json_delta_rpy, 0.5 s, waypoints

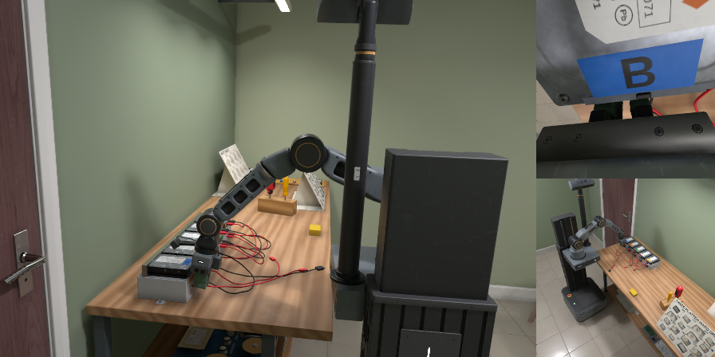R 49 575 49, 1 15 -99, 100 -3 0, 12. Base. Camera -1046 283 598, 98 9 -20, 10 -99 3

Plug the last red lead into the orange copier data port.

{"arm": {"position": {"x": 0.0, "y": 11.3, "z": -0.2}, "rotation": {"roll": 0.8, "pitch": 0.0, "yaw": 0.1}, "grip": 0.00}}
